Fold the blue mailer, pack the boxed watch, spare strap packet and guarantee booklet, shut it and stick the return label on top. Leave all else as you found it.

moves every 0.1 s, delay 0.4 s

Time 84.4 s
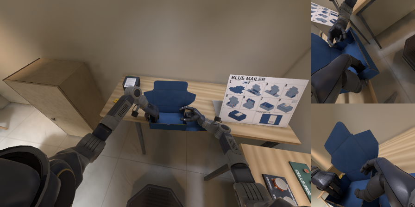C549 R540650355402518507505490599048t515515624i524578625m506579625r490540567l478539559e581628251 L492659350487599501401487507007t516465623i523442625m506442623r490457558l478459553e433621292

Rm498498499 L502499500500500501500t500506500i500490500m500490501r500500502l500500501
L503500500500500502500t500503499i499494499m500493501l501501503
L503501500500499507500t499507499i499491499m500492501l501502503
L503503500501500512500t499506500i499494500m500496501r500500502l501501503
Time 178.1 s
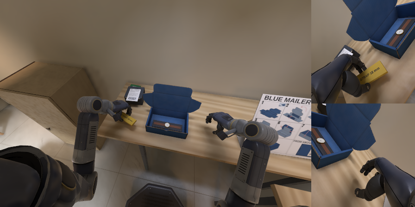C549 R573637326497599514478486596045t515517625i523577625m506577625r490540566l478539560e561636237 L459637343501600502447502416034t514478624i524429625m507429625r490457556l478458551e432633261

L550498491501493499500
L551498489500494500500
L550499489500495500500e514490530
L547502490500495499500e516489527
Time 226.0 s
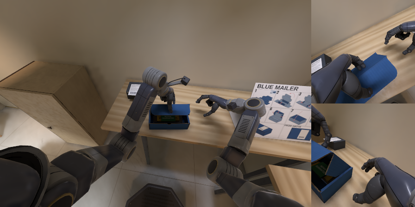C549 R566634355451587504467477592075t515502624i524592625m506592625r490540565l478539560e563623272 L520618344524594474480479404060t515492624i524417625m506416625r490460563l479461557e466620292

R490504511502486491500t500495500i500505500m500505500
R483505509502486491500i500503500m500503500
R475506507502486491500t500496500i500504500m500505500 Ll500500501
R469507505502486490500t500497500 Lr500500501
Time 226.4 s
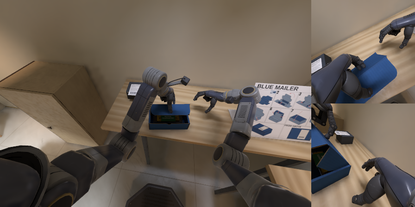C549 R567635362464593496444481580085t515497624i524597625m506597625r490540565l478539560e568614282 L520618344524594474480478404060t515491624i524417625m506416625r490459564l479461558e466620292

R467507504501486491500t500496499i500503499m500504500
R468506503501487492500i500502499m500503500
R476505501501490494500i500503499m500503500
R485503500501493496500
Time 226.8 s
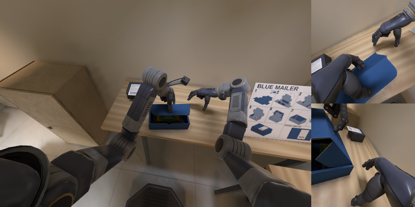C549 R559639366479597492425489565096t515491624i524603625m507602626r490540565l478539560e566610286 L520618344524594474480478404060t515491624i524417625m506416625r490459564l479461558e466620292

R493501500
hold
hold
hold
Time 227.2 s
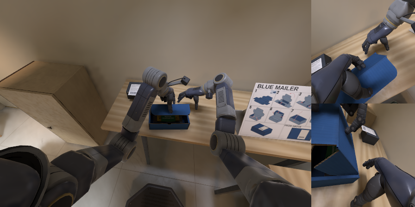C549 R548641368491599491414497551096t515488623i524606624m507606626r490540565l478539560e563607289 L520618344524594474480478404060t516491624i524417625m506416625r490459565l479461559e466620292

hold
L500500499
L500501499
Li500501500m500502500
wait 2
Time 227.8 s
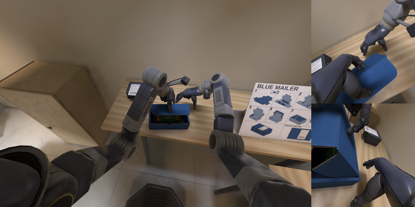C549 R547642368492599491413498549096t515488623i524606624m507606626r490540565l478539560e562607289 L520618344524594474480478404060t515491624i524417625m506416625r490459565l479461559e466620292

R491503493
R484507488
R485507489 L500503499503500500500
R489504492 L500507501506500499500
R492503494 L499511502508500498500
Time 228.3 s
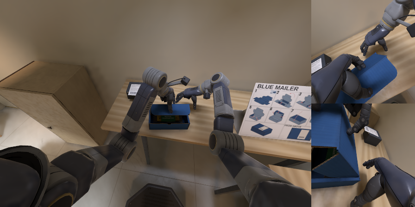C549 R547642368492599491413497550096t515488623i524606624m507606626r490540565l478539560e562607289 L520618345524594474480479404060t515491624i524417625m506416625r490459565l479461559e466620292

R494503496 L499514501510500498500
L499515500511500498500
R499500498 L499515499510500498500
Ri500499500 L499516498510500498500
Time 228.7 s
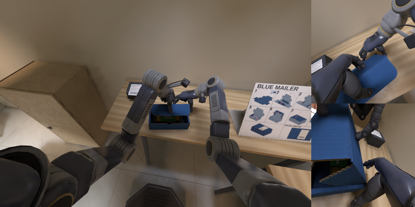C549 R540645364492599491413498549096t515488623i524606624m507606626r490540565l478539560e559613285 L520620345525595480480485403060t515492624i524418625m506417625r490459565l479461559e464623288

L499517497512500497500
L499516494514500497500
R499499499i501500500 L499515491515500496500
L499514490516501495500
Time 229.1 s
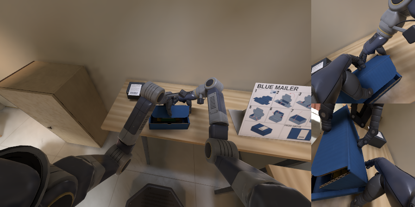C549 R539645363492599491413497550096t515488623i523606624m507606626r490540565l478539560e559613284 L520626346527596494480500402060t516493624i524418625m506418625r490459565l479461559e459629279

L499514489516501495500
L499512491513501496500
Ri501501500 L500508493509501497500m500503500
L500504496t499495500i500501500m500505500r500500499l500500499
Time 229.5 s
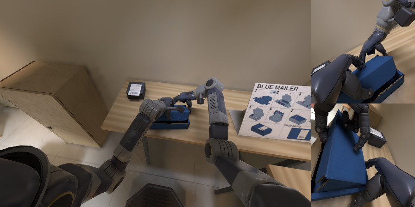C549 R539645363492599491413498550096t515488623i523605624m507606626r490540565l478539560e559613285 L520632344533593514480522404062t516494624i524418625m506417625r490459565l479461559e453635262

Lt499494500i500502500r500500498l500500498
Ri501499500 Lr500500497
Lt499495500l501499498
Lt499497500i499500500m500503500r500500499
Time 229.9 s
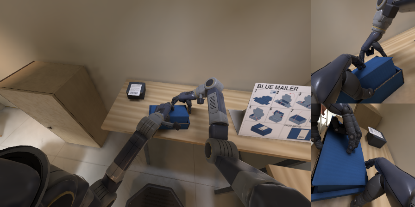C549 R539645363492599491413498550096t515488623i523606624m507606626r490540565l478539560e559613285 L520636342537588529480538410063t516494624i524418625m506415625r490459565l479461559e448636251

Ri501499500 L500500497498499501500t500499500i499500500m500501500r500500501l500500501
Ri501498500 L501499495496499503500t500501500i500499500m500499500
Ri501497501 L501498493495499504500t500503500i501498500m500498500
Ri500501501 L501498492494498505500t500502500i501500500m500501500
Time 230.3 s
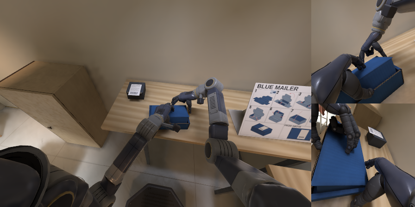C549 R539645363492599491413498550096t515488623i524605624m507606626r490540565l478539560e559613285 L520636342538588529480539410062t516493624i524419625m506415625r490459563l478461557e448636250

Ri499502500 L500499491492497505500t500502500i500499500m500500499
L500502491491497505500t500505500i500495500m500497500
L501509493492497505500t500504500i500491500m499497500r500500501l500500501
L501515494494498505500t499502500i500491500m499499500r500500502
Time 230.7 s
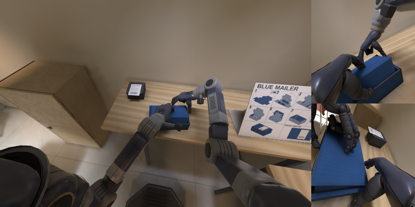C549 R539645363492599491413498550096t515488623i525603625m507606626r490540565l478539560e559613284 L520635339533591525480532407066t516494624i524416625m506411626r490459564l478461558e450636254

L500517496496499503500i500495500l501500501
L500515498i499500500l501500501
L499511498i500502500
R502498500 L499508499i500502500m499502501
